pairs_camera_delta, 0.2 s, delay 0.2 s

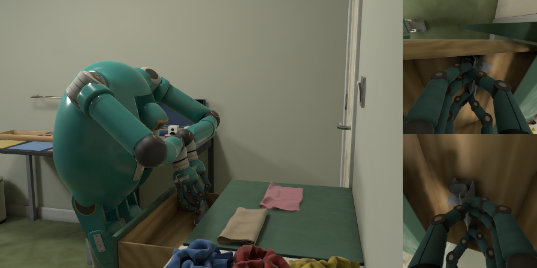R -22 257 1606, 32 93 17, -91 26 31, 0, tips 0 -6 146, 12 7 146, -12 7 148. L 0 241 1684, 28 96 -2, 91 -27 -31, 0, tips 0 6 145, 12 -5 147, -12 -1 148. Base. Camera 1299, -1 -98 -17

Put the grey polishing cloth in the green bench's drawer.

R: position x=-19 y=+22 z=+9 rotation rx=+1.2 ry=-0.9 rz=+4.8 thumb thumb_x=+0 thumb_y=+14 thumb_z=-7 index index_x=+0 index_y=-9 index_z=-4 middle middle_x=+0 middle_y=-13 middle_z=-6 | L: position x=-18 y=+21 z=+9 rotation rx=+1.4 ry=-0.8 rz=+4.8 grip=+1 thumb thumb_x=+0 thumb_y=-13 thumb_z=-6 index index_x=+0 index_y=+10 index_z=-5 middle middle_x=+0 middle_y=+11 middle_z=-6 | base forward=+0 left=+0 turn_left=+0.0
